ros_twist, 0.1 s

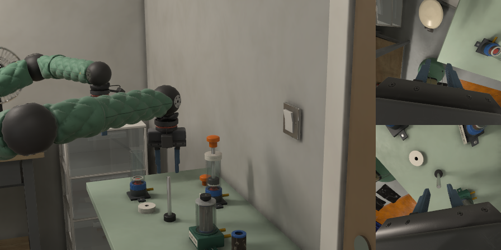R 751 -436 166, 0 0 -100, 93 -36 0, 42. L 679 20 183, 0 0 -100, 0 -100 0, 38. Camera 156 -1962 724, 39 89 -25, 91 -40 -2

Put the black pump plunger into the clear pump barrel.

right_twist: {linear: {x: 0.006, y: 0.000, z: -0.078}, angular: {x: 0.00, y: 0.00, z: 0.00}}
right_gripper: {position: 0.042}
left_twist: {linear: {x: -0.004, y: -0.002, z: 0.002}, angular: {x: 0.00, y: 0.00, z: 0.00}}
left_gripper: {position: 0.038}
